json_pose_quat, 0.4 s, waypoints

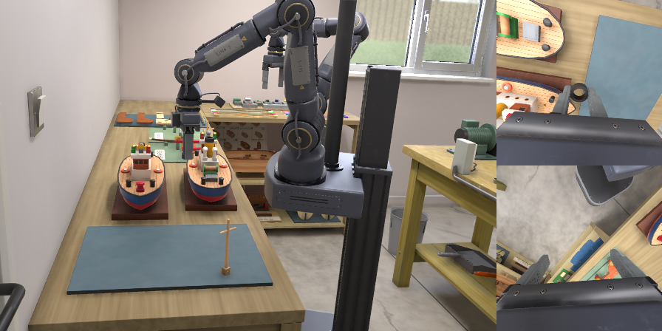R 227 -420 324, 0 1 -100, 43 90 1, 110. L 367 321 207, -1 0 -100, -42 91 1, 30. Base. Camera 4 1571 563, 14 -95 -28, -98 -17 6
{"right": {"position": [0.227, -0.420, 0.324], "rotation": [0.001, 0.219, 0.976, 0.003], "gripper": 0.110}, "left": {"position": [0.367, 0.321, 0.207], "rotation": [0.002, 0.216, -0.976, -0.002], "gripper": 0.030}, "base": [0.000, 0.000, 0.000]}

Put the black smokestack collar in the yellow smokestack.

{"right": {"position": [0.228, -0.421, 0.324]}, "left": {"position": [0.482, 0.232, 0.233], "rotation": [0.000, 0.101, -0.995, -0.001], "gripper": 0.001}}
